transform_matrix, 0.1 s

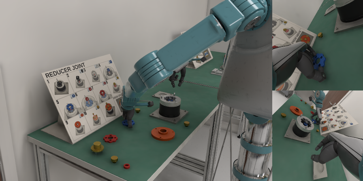R 490 -80 104, 0 0 -100, 26 97 0, 10, tips 16 29 124, 15 65 126, 7 43 74. L 471 278 -2, 2 -1 -100, -87 49 -2, 30, tips 16 -16 108, 16 -78 108, 6 -44 71. Base. Camera -364 1022 589, 68 -64 -36, -68 -73 3
right matrix: -0.967 0.255 -0.001 0.490 0.255 0.967 0.001 -0.080 0.001 0.001 -1.000 0.104; gripper: 0.010; thumb: 0.016 0.029 0.124; index: 0.015 0.065 0.126; middle: 0.007 0.043 0.074
left matrix: -0.494 -0.869 0.021 0.471 -0.870 0.494 -0.010 0.278 -0.002 -0.023 -1.000 -0.002; gripper: 0.030; thumb: 0.016 -0.016 0.108; index: 0.016 -0.078 0.108; middle: 0.006 -0.044 0.071
base: 0.000 0.000 0.000

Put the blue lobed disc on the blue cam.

right matrix: -0.967 0.255 -0.002 0.491 0.255 0.967 0.001 -0.080 0.002 0.001 -1.000 0.104; gripper: 0.011; thumb: 0.016 0.028 0.124; index: 0.015 0.065 0.125
left matrix: -0.493 -0.870 0.019 0.471 -0.870 0.493 -0.010 0.278 -0.001 -0.021 -1.000 0.002; gripper: 0.015; thumb: 0.015 -0.021 0.107; index: 0.016 -0.073 0.107; middle: 0.006 -0.044 0.068
